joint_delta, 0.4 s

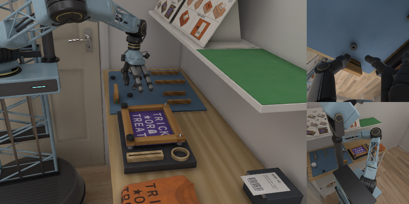R joints -33 62 78 113 -65 74 120, 119 569 91, 5 -10 -99, 95 32 1, 41, tips 0 -33 176, 30 124 157, 0 31 178, -30 125 157. Torso joints 468. Base. Camera 1329 225 621, -83 32 -45, 34 94 4

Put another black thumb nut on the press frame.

R473515481497486489496499t500500500i500500501m500499500r500499501 B500500500
